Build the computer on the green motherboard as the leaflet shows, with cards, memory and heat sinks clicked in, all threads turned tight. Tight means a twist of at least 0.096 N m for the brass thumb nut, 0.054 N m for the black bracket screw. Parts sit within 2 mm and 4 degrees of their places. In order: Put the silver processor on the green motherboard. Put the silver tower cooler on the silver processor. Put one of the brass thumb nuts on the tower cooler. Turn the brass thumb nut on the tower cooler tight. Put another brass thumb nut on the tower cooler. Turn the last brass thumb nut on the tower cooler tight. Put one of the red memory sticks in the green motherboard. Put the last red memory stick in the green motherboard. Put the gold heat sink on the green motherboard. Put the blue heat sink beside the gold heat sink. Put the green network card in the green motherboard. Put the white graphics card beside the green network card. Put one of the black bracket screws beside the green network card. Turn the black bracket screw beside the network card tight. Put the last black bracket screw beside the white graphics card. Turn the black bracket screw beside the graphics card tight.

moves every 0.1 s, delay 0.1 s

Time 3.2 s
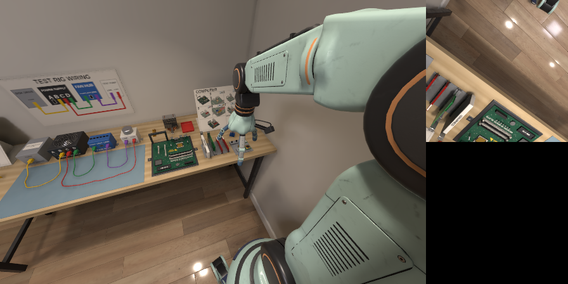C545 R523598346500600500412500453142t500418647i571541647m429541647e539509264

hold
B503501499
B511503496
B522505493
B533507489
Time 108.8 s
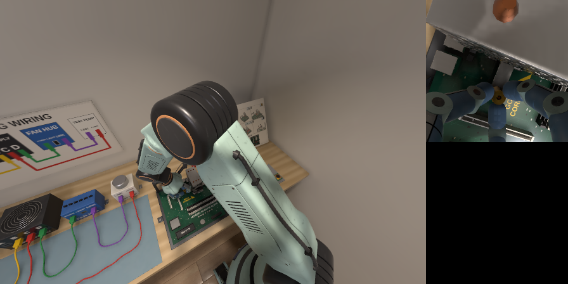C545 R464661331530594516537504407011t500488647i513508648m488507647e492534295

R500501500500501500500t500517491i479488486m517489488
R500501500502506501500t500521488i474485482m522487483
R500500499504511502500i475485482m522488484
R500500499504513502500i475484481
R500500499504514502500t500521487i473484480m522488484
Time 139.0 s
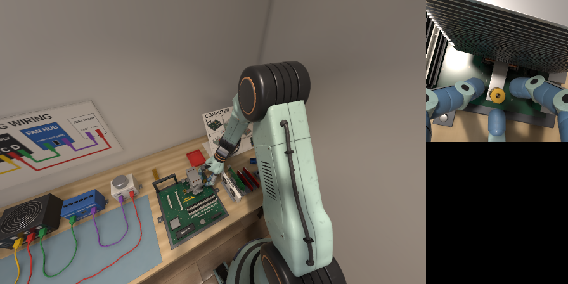C545 R490661345456587476457503590029t500478647i519511647m480511646e526532316

R500500500524452513500
R500500500525452513500
R500500500524452513500
R500499500524451513500i501500500
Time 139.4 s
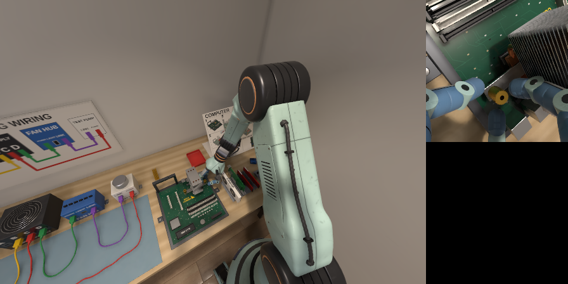C545 R490661345456587477416469544029t500478647i519511647m480511646e526532316

R500499500524451513500
R500500500525451513500
R500500500524452513500
R500500500522455513500
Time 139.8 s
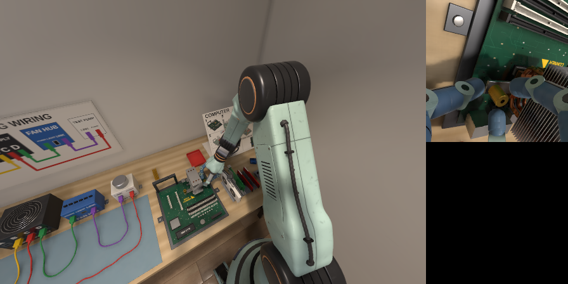C545 R490661345456587476421450464029t500478647i519511647m480511646e526532316

R500500500514471508500
R500500500505491502500
R500500500
hold
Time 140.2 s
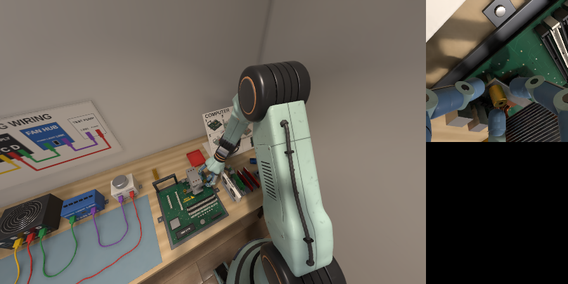C545 R490661345456587476443453432029t500478647i519511647m480511646e526532316

Rt500506500i495497500m505497500
R499501500502500497500t500511500i490494500m510494500
R497501499503500494500t500506500i491495500
R497500499503500495500t500506500i495497500m504498500
Rt500502499i497499498m502499499
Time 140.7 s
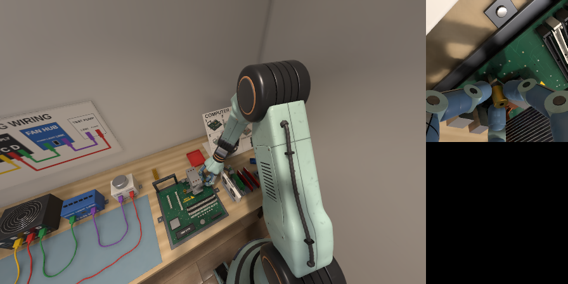C545 R489662345460589478441457431013t500486647i513507647m487507647e525531315

R500501500500500500500t500506497i492496495m506497496
R500501500498504500500t500509495i487493492m512494493
R500500500491521495500t500510495i485492492m514493492
R500500500483539491500i485493492
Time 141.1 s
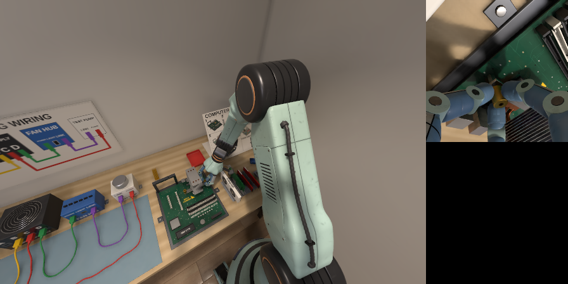C545 R489662345461590479439458432010t500488646i512506647m488506646e524531314

R500500500480548489500m512494493
R500500500479550489500i484495491
R499500499478551488500m510493494
R499500500478551488500
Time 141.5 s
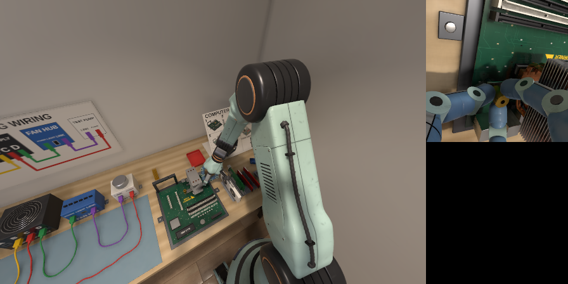C545 R489662345462590480408462507008t500489645i514505647m491506645e524531314

R499499500478551489500i482497491m509493495
R499499500479551489500
R499500500479551489500m507494496
R499500500479550489500i481495490
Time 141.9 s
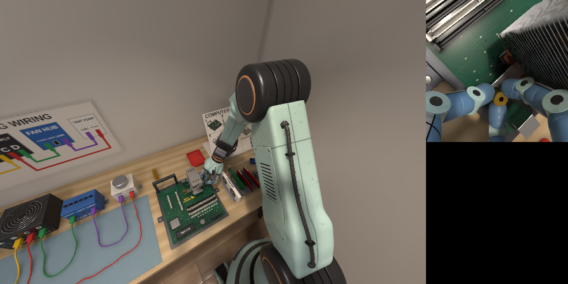C545 R489662345462590480437491577008t500488646i513506647m491505644e524531314

R499500501478551489500
R499500501478550489500
R499500500478551489500
R499501500478551489500t501512494i486494492m507495497
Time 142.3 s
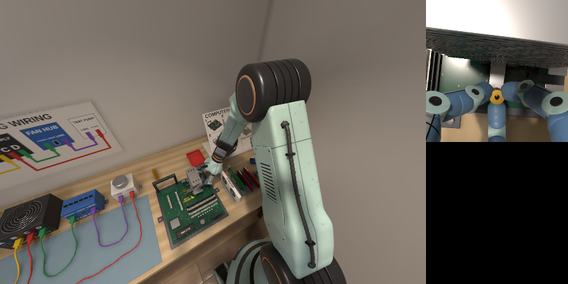C545 R489661345462590480498521598008t500487647i511506646m490505644e524531314

R499501500478551488500
R500500500478550488500t501512493i490493494m508495496
R500500500479551489500
R500500500479551489500
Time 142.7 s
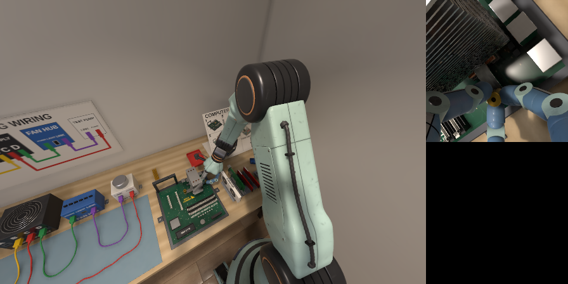C545 R489662345462590479568542560008t500486647i508507645m489505645e524531314

R500500500479550489500i493493495m509495495
R500501500478550489500
R499501500478550489500
R499500500478551488500t500513493i493494496m510493494
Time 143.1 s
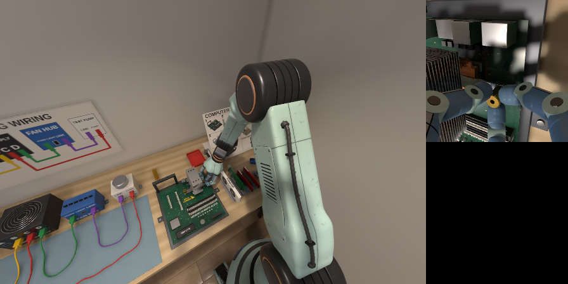C545 R489662345461590479592536483008t500486647i509506644m489506646e524531314

R499500500478551488500
R499501500479550489500i492494497m510490493
R499501500479551488500m510488492
R499500500480547489500
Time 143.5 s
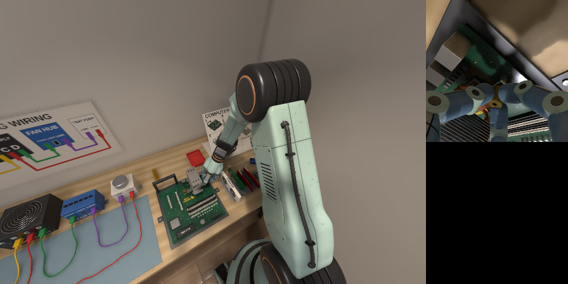C545 R489662345461590480556505417008t500488645i510505644m489509647e524531314

R499500500487529494500t500510495i491495496m510487492
hold
hold
R499501501500500500500
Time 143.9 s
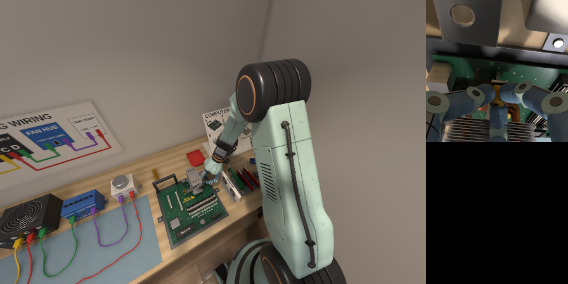C545 R489661345461590479513483402008t500489645i510506645m488509647e524531314

hold
Rt500509496i490495495m510486491
R499501500500499501500t500507497i493496496m509491494
R500501501498499504500t500502499i498498499m503497498
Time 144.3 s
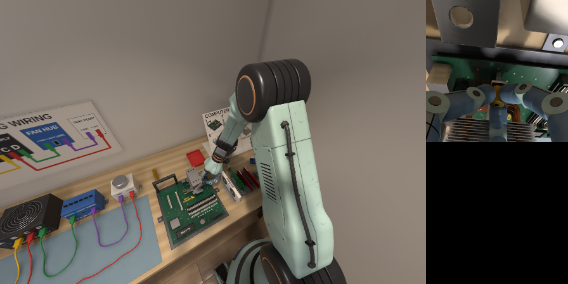C545 R489662345462590479512483402008t500490645i510506645m488508647e524531314

R501501501498496507500t500499500i501500500m500501500
R501500501507479510500t500497500i503501500m498502500
R500500501518461512500t500495500i505502500m497502499
R500500500523454513500t500490501i509504501m494503499
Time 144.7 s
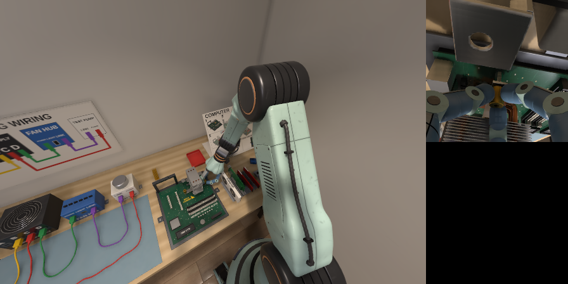C545 R490662345457587476527487405012t500488645i511507645m485510648e526532316

R500500500524451514500i507504501m495502499
R501500500524452514500t500495501m497500500
R500500500525451514500t500498501
R500500500525451513500
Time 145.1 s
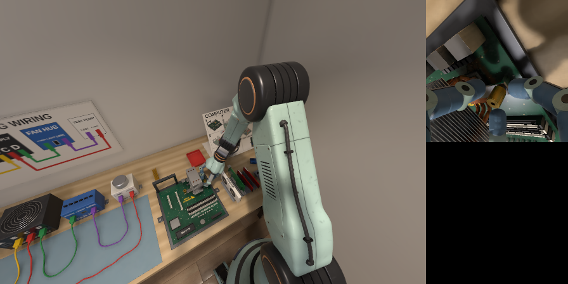C545 R490662345456587476581527448028t500479646i519511646m480512647e526533317

R500500500524451513500
R500500500524452513500
R500500500524452514500
R500500500524451514500
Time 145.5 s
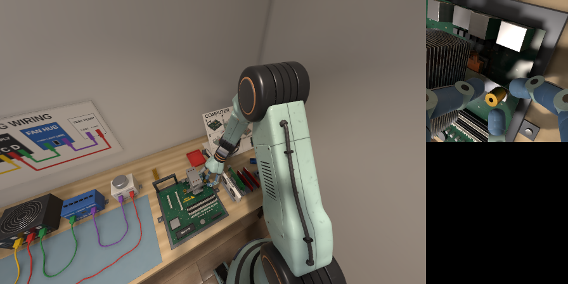C545 R490662345456587477583549526029t500478647i519511646m480511647e526532316

R501500501524452513500
R501500500525451513500
R500500500524451513500
R500500500524452513500
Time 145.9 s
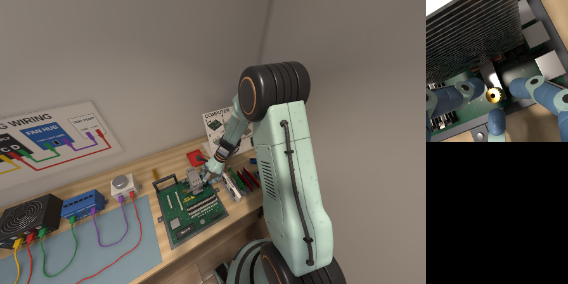C545 R490662345456587477530539587029t500478647i519511646m480511647e526532316

R500500500524452513500
R500500500524451513500
R500500500524451513500
R500500500524451514500
